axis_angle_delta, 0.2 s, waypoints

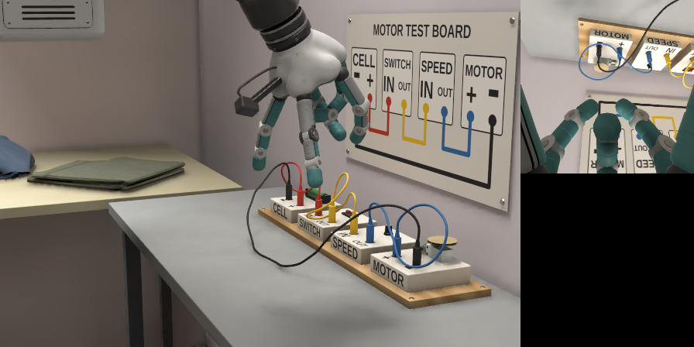R 424 -357 233, 53 9 -84, 57 70 43, 93, tips 0 -125 123, 111 -36 129, 10 15 147, 12 -17 93, -17 -5 146. Base. Camera -40 -1259 383, 35 92 -20, 93 -36 -1

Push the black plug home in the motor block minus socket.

position: -0.3 0.1 0.5; rotation: 0.96 0.17 0.22 0.7; gripper: 9.3; thumb: 0.0 -0.1 0.0; index: 0.0 0.0 0.0; middle: 0.1 0.1 0.0; ring: 0.0 0.0 0.0; little: 0.0 0.0 0.1
base: 0.0 -0.1 0.0
